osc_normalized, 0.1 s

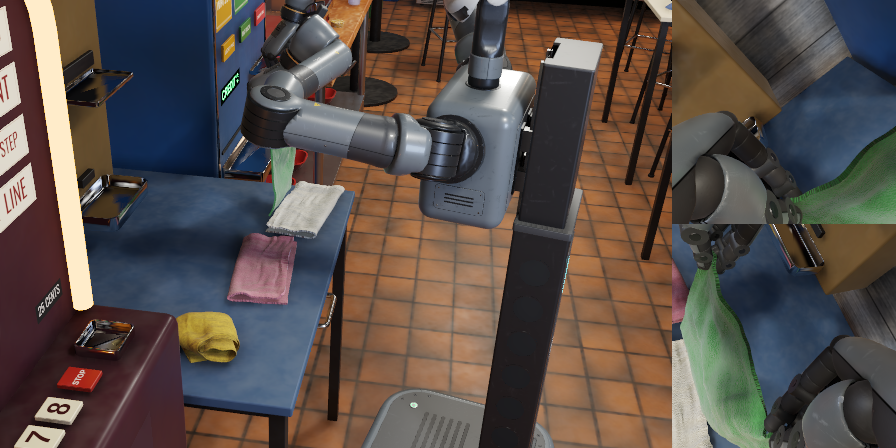R 543 -191 1071, -21 -22 -95, 68 67 -31, 0, tips 13 41 123, 24 52 125, 6 48 125, -13 48 121. L 515 -4 1044, 1 0 -100, -97 -23 -1, 0, tips 16 -41 124, 24 -54 125, 6 -52 125, -13 -48 121. Base. Camera -198 1521 1705, 29 -83 -48, -94 -35 3

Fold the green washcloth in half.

[0.000, 0.000, 0.000, 0.000, 0.000, 0.000, 0.99, 0.000, 0.000, 0.000, 0.000, 0.000, 0.000, 0.000, 0.000, 0.000, 0.000, 0.000, 0.000, 0.000, 0.000, 0.000, 0.000, 0.000, 0.000, 1.00, 0.000, 0.000, 0.000, 0.000, 0.000, 0.000, 0.000, 0.000, 0.000, 0.000, 0.000, 0.000, 0.000, 0.000, 0.000]
